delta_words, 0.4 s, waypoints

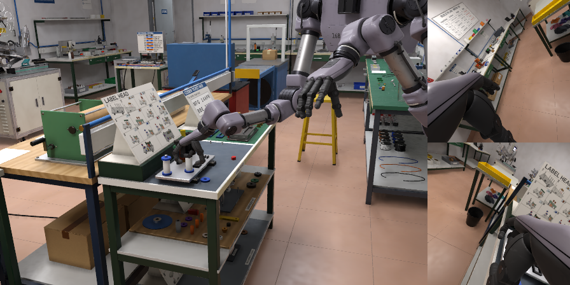R -99 505 1346, -2 100 -8, -91 1 42, 32, tips 15 14 110, 24 78 111, 5 44 74, -11 40 66, -27 38 59. L 260 228 953, -3 98 -21, 91 12 41, 96, tips 15 12 123, 26 -105 124, 5 -106 125, -16 -106 122, -40 -102 103. Base. Camera 1424, -1 30 95, 100 2 0

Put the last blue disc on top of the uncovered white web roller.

R right 37 down 23 away 39 tipaway 1 cw 25t500500500i500500501m500500499r500500499l500500500 L right 0 B500500500
